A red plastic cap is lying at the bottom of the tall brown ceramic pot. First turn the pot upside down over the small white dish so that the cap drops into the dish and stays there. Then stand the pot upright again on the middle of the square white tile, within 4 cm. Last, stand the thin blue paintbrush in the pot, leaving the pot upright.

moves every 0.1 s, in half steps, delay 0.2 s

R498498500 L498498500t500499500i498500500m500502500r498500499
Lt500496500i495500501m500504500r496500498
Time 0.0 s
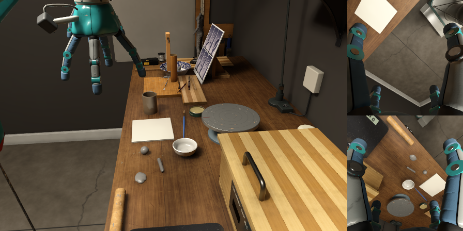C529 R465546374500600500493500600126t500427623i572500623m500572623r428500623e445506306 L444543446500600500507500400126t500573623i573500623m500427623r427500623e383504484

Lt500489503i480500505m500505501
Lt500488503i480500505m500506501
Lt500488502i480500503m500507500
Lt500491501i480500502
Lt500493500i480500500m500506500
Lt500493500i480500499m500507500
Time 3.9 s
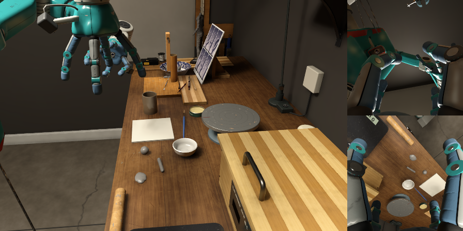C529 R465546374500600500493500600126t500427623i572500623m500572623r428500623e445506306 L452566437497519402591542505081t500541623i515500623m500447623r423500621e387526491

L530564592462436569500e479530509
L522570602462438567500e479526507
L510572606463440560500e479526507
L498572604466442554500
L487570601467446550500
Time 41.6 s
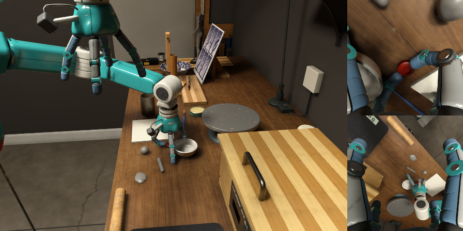C529 R465546374500600500493500600126t500427623i572500623m500572623r428500623e445506306 L493635438499600505401500486020t500518611i592500612m500484611r412500615e427570464

L500476500i494500504r501500501
L498476500i496500503r504500503
L498470500e505482505
L500462500i499500500r501500501e503476508
L500452498i501500499
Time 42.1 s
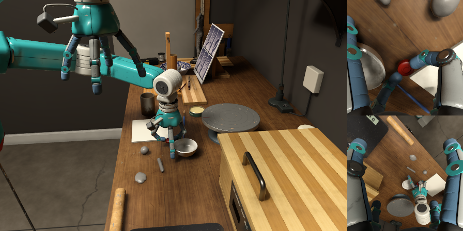C529 R465546374500600500493500600126t500427623i572500623m500572623r428500623e445506306 L493630438499600505401500486020t500518611i585500617m500484611r414500617e427568465

L498448498
L498464500i498500501r498500499
hold
hold
Li497500502
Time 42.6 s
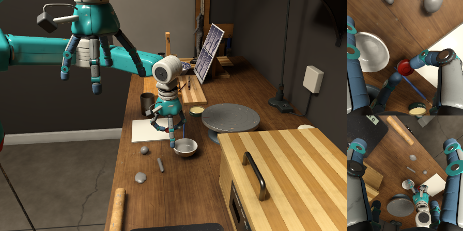C529 R465546374500600500493500600126t500427623i572500623m500572623r428500623e445506306 L494620438499600505401500486020t500518611i584500618m500484611r414500617e428562467

L498496500
L495492507500498500500
L492486515
L486478530498494500500
L482470543496490499500i501500499
L477464558496488499500
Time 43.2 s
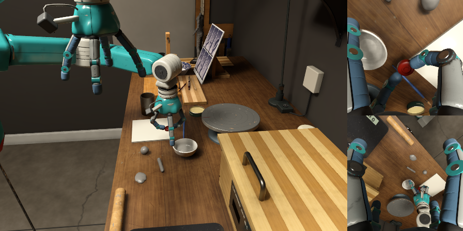C529 R465546374500600500493500600126t500427623i572500623m500572623r428500623e445506306 L493620439499600505401500485020t500518611i581500620m500484611r414500617e427561468

L472460567496486499500
L470464571496484499500t500496497i499500500
L471472573496482499500
L469482578496482499500
L468490580495480497500
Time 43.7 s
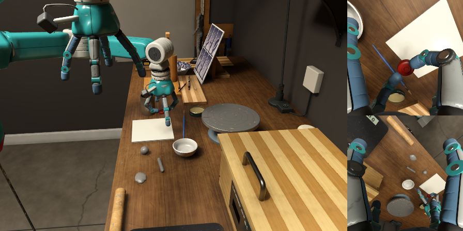C529 R465546374500600500493500600126t500427623i572500623m500572623r428500623e445506306 L487611455500600501404500473020t500518611i581500619m500484611r414500617e418557478

L466496580495480497500
L468498580496480499500
L468498580494480499500e461484522
L469498578495482497500
L470502571495484497500
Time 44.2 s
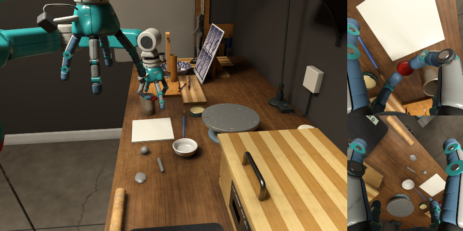C529 R465546374500600500493500600126t500427623i572500623m500572623r428500623e445506306 L479609477502600496410500456020t500518611i580500620m500484611r414500617e405554486

L475506560498488498500
L481510547498492498500
L483512537
L488512528500498500500
L491512520
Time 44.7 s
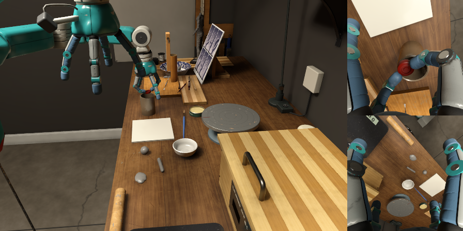C529 R465546374500600500493500600126t500427623i572500623m500572623r428500623e445506306 L473611494505600493417500445020t500518611i580500620m500484611r414500617e398552490

L494508511
L495504507
hold
L498498500
hold
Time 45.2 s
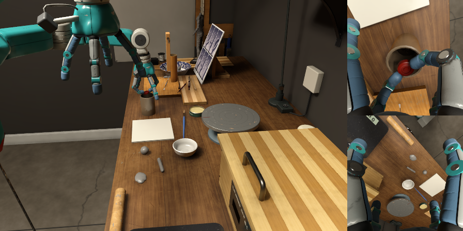C529 R465546374500600500493500600126t500427623i572500623m500572623r428500623e445506306 L471614499505600493417500444020t500518611i580500620m500484611r414500617e396553491

hold
L502498500t500498499m500502499r499500500
Lt500501500m500501500
L502498500t500502500m500498500
L500496500t500503500m500497500
L498488500t500504500m500495500r501500501
L496478501t500510500i507500496m500489500r496500497
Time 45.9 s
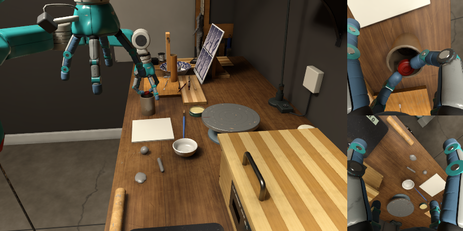C529 R465546374500600500493500600126t500427623i572500623m500572623r428500623e445506306 L471614499505600493417500444021t500518611i580500620m500484611r414500617e397553490

L492466499499500496500t500513504i510500494m500482506r493500495
L486456500501500492500t500518510i511500493m500479511r495500496
L478456503502502486500t500523511i509500493m500474510
L471458506503506479500t500526507i507500494m500473506r496500496
L464464505502506471500t500529503i505500496m500470502r495500496
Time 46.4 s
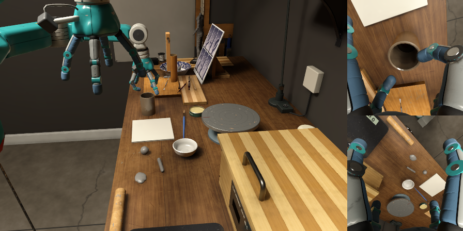C529 R465546374500600500493500600126t500427623i572500623m500572623r428500623e445506306 L470610499506600493417501444046t500530613i587500616m500471614r411500615e394549492

L462468504501508465500t500522501m500476500
L462470504502508463500t500515500r497500497
L462470504502508463500
L464474501501508467500i501500500
L470476503501508469500
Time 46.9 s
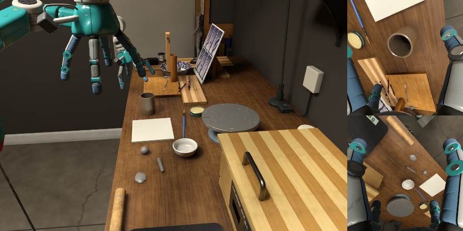C529 R465546374500600500493500600126t500427623i572500623m500572623r428500623e445506306 L462599501534594494418526449126t500570623i596500609m500429623r404500609e373534495

L478482503501504478500r498500498
L484488504500502486500r498500498
L492492503i501500499r498500498
Lr498500498
L500498500500500500500r498500498
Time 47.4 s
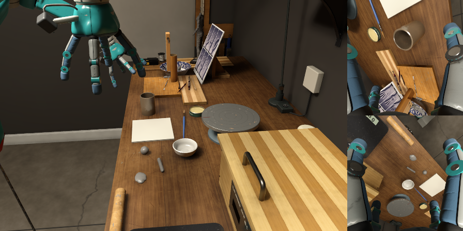C529 R465546374500600500493500600126t500427623i572500623m500572623r428500623e445506306 L455594502554584493424545453126t500573623i595500610m500427623r408500612e364515489

Lr498500498
Lr494500495
Li498500501r496500497
Li491500507r504500503
Li483500511r516500510
Li482500510r520500512
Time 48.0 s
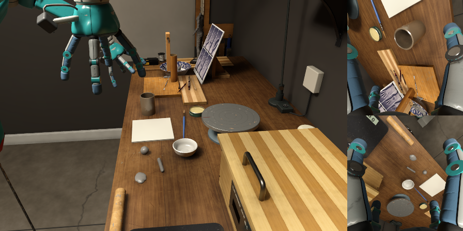C529 R465546374500600500493500600126t500427623i572500623m500572623r428500623e445506306 L455594503555583493425546453126t500573623i594500610m500427623r407500611e364514489

Li487500506
Li495500502
Li500500499
Li503500498
Li508500496m500504500r497500498
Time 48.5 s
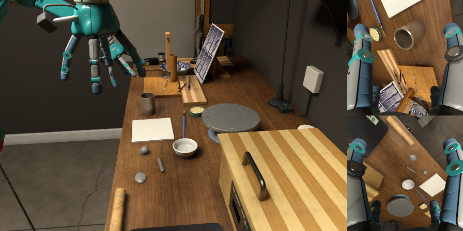C529 R465546374500600500493500600126t500427623i572500623m500572623r428500623e445506306 L455594503555583493425546453126t500573623i570500626m500427623r425500623e364514489

Lt500498499i508500496m500507501
Lt500490502i487500504m500507501
Lt500489503i480500506m500508501
Lt500487503i480500506m500508501
Lt500490501i485500503m500507500
Lt500492500i490500501m500507500
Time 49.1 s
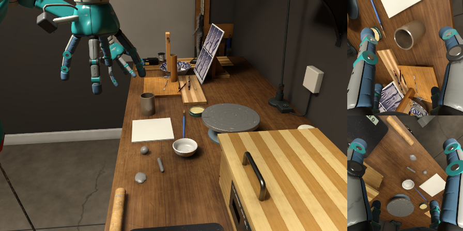C529 R465546374500600500493500600126t500427623i572500623m500572623r428500623e445506306 L455594503555583493425546453120t500567624i564500628m500434623r424500621e364514489

Lt500493499i491500500m500506499
Lt500492499i493500500m500505499
Lt500492498i492500499
Lt500491498i491500499
Li491500499
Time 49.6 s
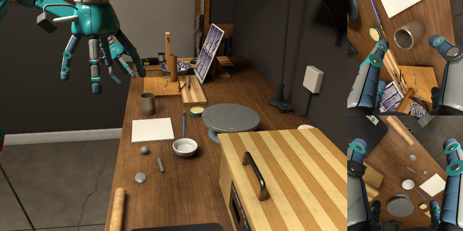C529 R465546374500600500493500600126t500427623i572500623m500572623r428500623e445506306 L455594503555583493425546453092t500551625i541500632m500446623r423500621e364514489

Lt500496499i491500498
Li492500498
L500500500500498498500i493500498
L503506506499494496500i494500497
L508516513499490492500i494500497
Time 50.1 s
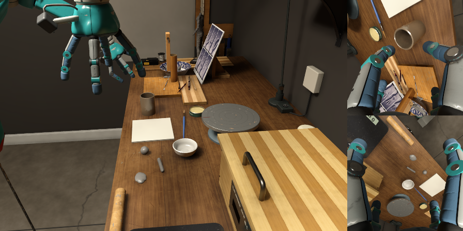C529 R465546374500600500493500600126t500427623i572500623m500572623r428500623e445506306 L455594503555583493425546453081t500542623i528500630m500447623r423500621e364514489

L515524518498484486500i494500497
L521532519497480480500i494500497
L524538523494476477500i494500496
L524544523492474475500i496500497
L525548518491474469500
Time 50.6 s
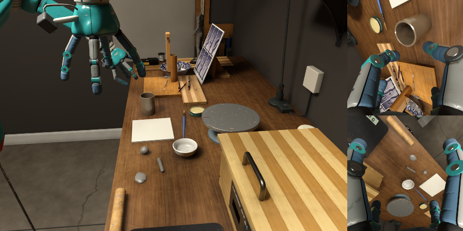C529 R465546374500600500493500600126t500427623i572500623m500572623r428500623e445506306 L458600506563577499435552444081t500541623i519500626m500447623r423500621e365519491

L524550513489474465500
L521548505486476462500e516562514
L518538501500490462500e516556510
L521520491524512460500e515548506
L513512478539528462500e517544504
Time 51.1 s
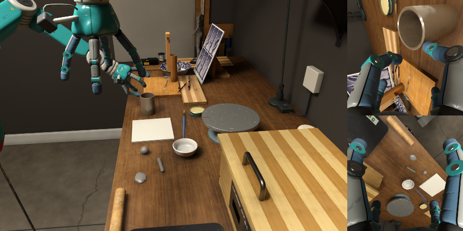C529 R465546374500600500493500600126t500427623i572500623m500572623r428500623e445506306 L465613511582557510467559426081t500541623i515500623m500447623r423500621e367534495

L511504456541538461500e516540502
L504502435535544462500t500501500e520540501
L496504420527546464500t500502500e520542499
L486502411521548466500e516534498
L470500424514542472500e512526498
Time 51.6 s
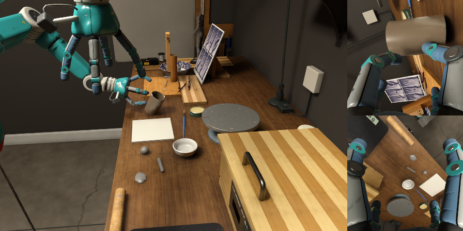C529 R465546374500600500493500600126t500427623i572500623m500572623r428500623e445506306 L469616501597523497478586454080t500540623i515500623m500447623r423500621e372546496

L446490480505518483500e492498501
L430480531499496492500t500499500e478472503
L433474549500486498500
L451478538500488498500
L471486523500492498500
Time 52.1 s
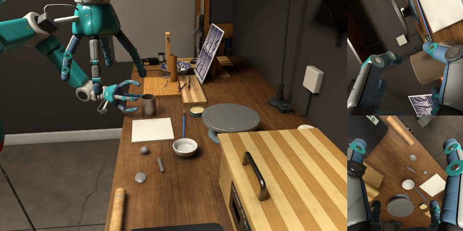C529 R465546374500600500493500600126t500427623i572500623m500572623r428500623e445506306 L461615489596505474487594468082t500542623i515500623m500447623r423500621e372548496

L487494510
hold
hold
hold
L505502495
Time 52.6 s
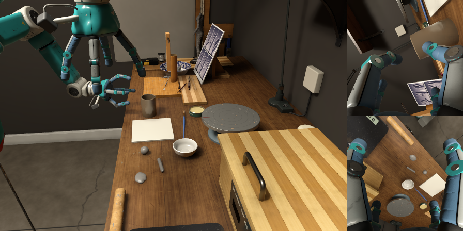C529 R465546374500600500493500600126t500427623i572500623m500572623r428500623e445506306 L452612496598503481491594467081t500541623i515500623m500447623r423500621e369544496

L511506492
L518514487
L524520484498500498500
L530522481
L534520483500500498500
L536516486
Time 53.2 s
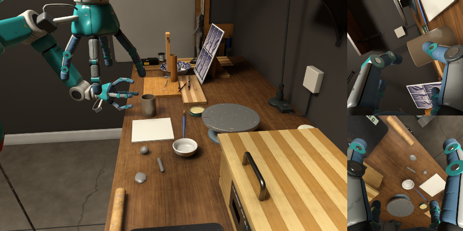C529 R465546374500600500493500600126t500427623i572500623m500572623r428500623e445506306 L455614494598503481491594467081t500541623i515500623m500447623r423500621e371548496

L537512492
L534508495
L530506495
L524502498500498498500
L518500501
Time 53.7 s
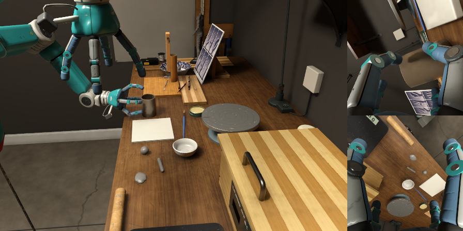C529 R465546374500600500493500600126t500427623i572500623m500572623r428500623e445506306 L465619491598502481492594466081t500541623i515500623m500447623r423500621e376556495

L510500502500500500500
L504498501
hold
hold
Li497500500r506500502
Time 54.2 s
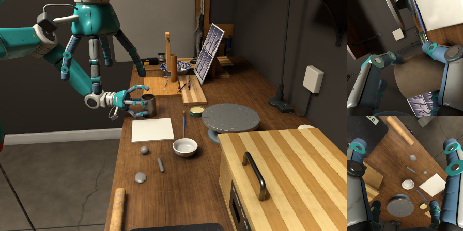C529 R465546374500600500493500600126t500427623i572500623m500572623r428500623e445506306 L470620491598501481493594466081t500541623i515500623m500447623r423500621e378558495

Lr509500503
Lr520500506
Li499500500r520500505
Lr520500504
Li497500500r520500502
Li495500499r520500501
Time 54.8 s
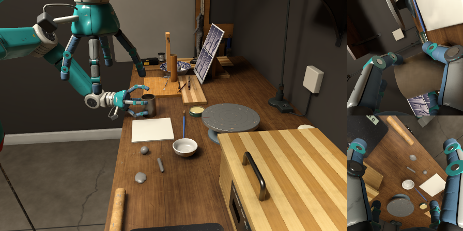C529 R465546374500600500493500600126t500427623i572500623m500572623r428500623e445506306 L470620491598501481493594466081t500541623i513500623m500447623r435500625e378558495

Li492500498r520500501
Li489500496r520500501
Li486500493
Lt500499501i484500492
hold
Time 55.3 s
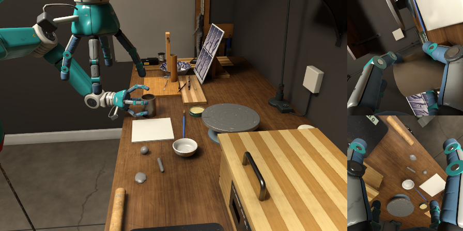C529 R465546374500600500493500600126t500427623i572500623m500572623r428500623e445506306 L470620491598501482493594466081t500542623i515500625m500447623r443500627e378558495

hold
L500492500
L500484500
L500466500
L498450498
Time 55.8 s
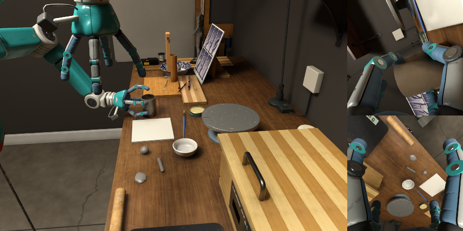C529 R465546374500600500493500600126t500427623i572500623m500572623r428500623e445506306 L470620491598501481492594466081t500541624i513500624m500447623r442500627e378558495

L498438498
L500436500
L500450500
L498468498
L498482498
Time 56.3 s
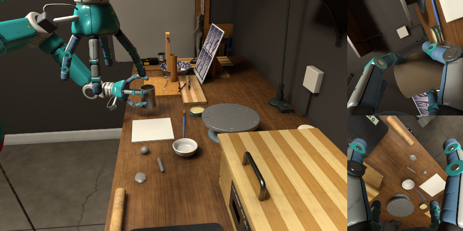C529 R465546374500600500493500600126t500427623i572500623m500572623r428500623e445506306 L470608491598501482492594466081t500541624i513500624m500447623r442500627e375548496

hold
hold
hold
L505496491498498500500
L509496476496498501500
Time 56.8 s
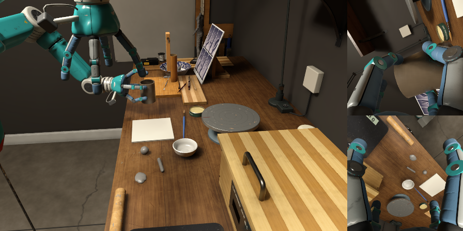C529 R465546374500600500493500600126t500427623i572500623m500572623r428500623e445506306 L470604491598501481492594466081t500541624i513500624m500447623r442500627e373545496

Re500498500 L518494457492496501500e512502498
L527492441488492502500e518508501
L535490424484490502500e524514498
L537492411482490503500e528528496
L540490407482490503500t500500499i498500499e530532495
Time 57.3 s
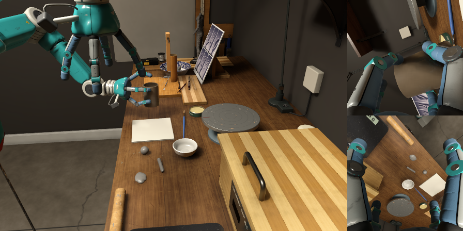C529 R465546374500600500493500600126t500427623i572500623m500572623r428500623e445506306 L475603480599501486493591459081t500541624i513500624m500447623r442500627e376546496

L541490409480488503500t500500498i497500498e539536492
L541492409480488501500t500500497i495500496
L541492411478490501500i493500495
L539496413472490502500t500499499i490500494
L538496417468490501500t500498501i487500494
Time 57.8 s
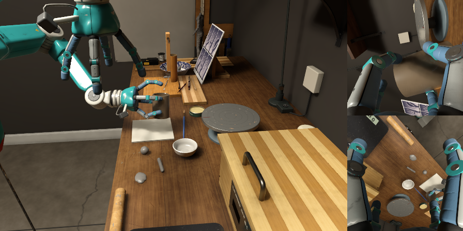C529 R465546374500600500493500600126t500427623i572500623m500572623r428500623e445506306 L487602456600502496496581442082t500542622i515500624m500447623r443500627e385555494

L536500418465490499500
L536502420461490498500
L536502420459488496500e559560449
L534502420459488498500
L534502420459490498500
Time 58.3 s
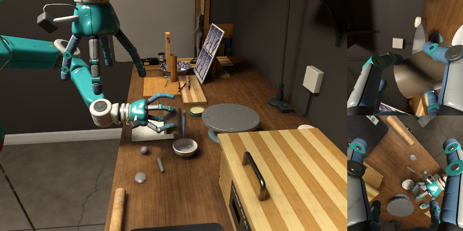C529 R465546374500600500493500600126t500427623i572500623m500572623r428500623e445506306 L496602436600503503501561421081t500541622i514500623m500447623r442500627e400571485

L535504422461490498500
L532502430465490497500
L525500440469492499500
L518498457478496499500
L510498474486498498500e518510475
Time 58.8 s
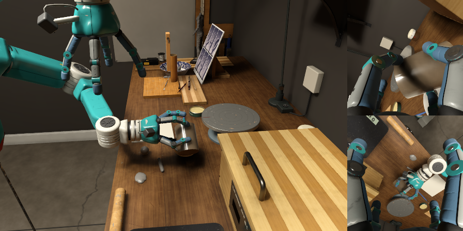C529 R465546374500600500493500600126t500427623i572500623m500572623r428500623e445505306 L507604413599504513512527404081t500541622i513500623m500447623r442500627e413586468

L504496487
hold
L498496498500500500500
hold
L498496500498500500500
L497498505494500499500
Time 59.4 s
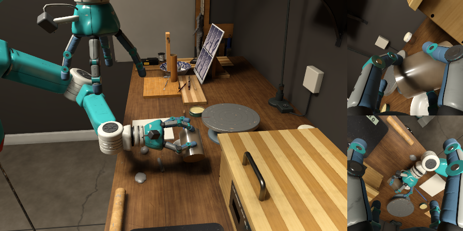C529 R465546374500600500493500600126t500427623i572500623m500572623r428500623e445506306 L509604408599505514513518402081t500541623i513500623m500447623r442500627e417589462

L496498511488500498500
L495500519479498495500
L494502525469498493500
L491504534460498490500
L490504538454498489500
